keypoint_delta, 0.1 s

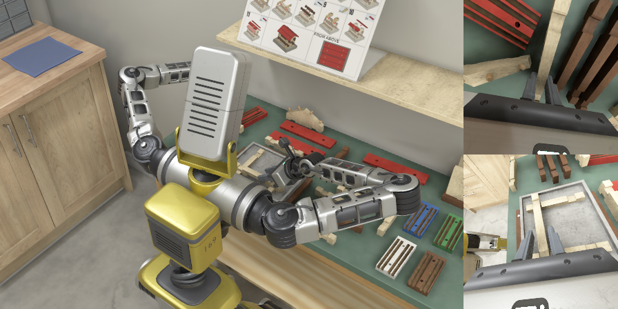R 58 1139 1182, -62 62 48, 61 0 79, 29. L -110 1161 1519, 0 100 0, -58 0 -82, 17. Base. Camera 1198, -3 66 75, 100 4 0

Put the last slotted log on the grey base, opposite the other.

R510481498507510495508510495 L508476481509500513491501484 B500500500
